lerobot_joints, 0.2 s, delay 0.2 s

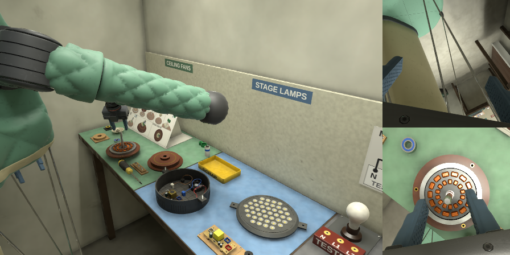R joints 64 33 -91 125 45 -81 -114, 579 26 145, 30 16 -94, 47 -89 0, 50. L joints -42 33 6 131 71 -85 42, 244 278 -8, -16 -65 -74, 51 -70 50, 110. Torso joints 869. Base. Camera -295 -895 679, 79 46 -41, 50 -87 -2
{"right_j1.pos": 63.8, "right_j2.pos": 33.4, "right_j3.pos": -91.0, "right_j4.pos": 125.0, "right_j5.pos": 44.8, "right_j6.pos": -81.1, "right_j7.pos": -114.5, "right_grip.pos": 46, "left_j1.pos": -42.5, "left_j2.pos": 33.5, "left_j3.pos": 6.1, "left_j4.pos": 131.4, "left_j5.pos": 70.7, "left_j6.pos": -84.8, "left_j7.pos": 41.5, "left_grip.pos": 100, "t1.pos": 869.1, "forward.pos": 0.0, "left.pos": 0.0, "turn_left.pos": 0.0}

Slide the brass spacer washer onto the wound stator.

{"right_j1.pos": 64.5, "right_j2.pos": 33.5, "right_j3.pos": -90.5, "right_j4.pos": 125.5, "right_j5.pos": 45.8, "right_j6.pos": -81.7, "right_j7.pos": -114.5, "right_grip.pos": 46, "left_j1.pos": -42.4, "left_j2.pos": 33.5, "left_j3.pos": 6.1, "left_j4.pos": 131.4, "left_j5.pos": 70.7, "left_j6.pos": -84.8, "left_j7.pos": 41.6, "left_grip.pos": 100, "t1.pos": 869.0, "forward.pos": 0.0, "left.pos": 0.0, "turn_left.pos": 0.0}
